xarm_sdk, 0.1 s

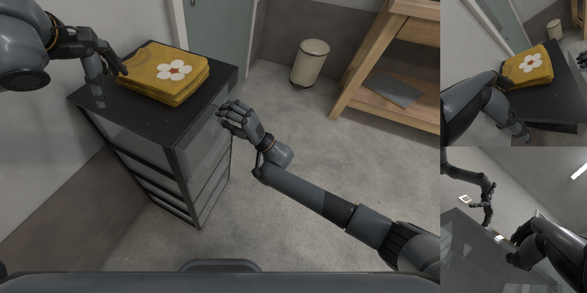R 534 -3 850, 48 88 -3, 0 4 100, 15, tips 17 32 123, 25 63 124, 6 64 124, -14 63 121. L 481 239 1003, -1 -1 -100, -100 -1 1, 96, tips 17 13 122, 29 -106 123, 6 -107 125, -18 -107 121. Base. Head 0 55. Camera 122 1 1285, 57 0 -82, 0 -100 0
right.set_servo_cartesian([534.0, -2.7, 850.1, 91.9, 0.9, 151.5])
right.set_gripper_position(133)
right.move_thumb(16.8, 31.9, 122.7)
right.move_index(25.0, 63.3, 124.1)
right.move_middle(5.6, 63.5, 124.1)
right.move_ring(-14.0, 63.2, 121.3)
left.set_servo_cartesian([480.5, 238.9, 1002.7, 179.5, -0.5, -89.7])
left.set_gripper_position(850)
left.move_thumb(16.9, 12.6, 122.0)
left.move_index(29.1, -106.0, 123.5)
left.move_middle(5.6, -106.9, 124.6)
left.move_ring(-18.0, -107.0, 121.0)
base.move(0.0, 0.0, 0.0)
head.move(0.1, 54.9)

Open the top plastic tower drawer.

right.set_servo_cartesian([531.1, -8.6, 849.9, 92.4, 0.7, 151.6])
right.set_gripper_position(1)
right.move_thumb(20.0, 59.9, 110.5)
right.move_index(23.2, 46.6, 117.8)
right.move_middle(5.6, 54.1, 120.5)
right.move_ring(-13.1, 57.7, 119.7)
left.set_servo_cartesian([480.5, 238.4, 1003.0, 179.5, -0.5, -89.7])
head.move(0.2, 55.0)
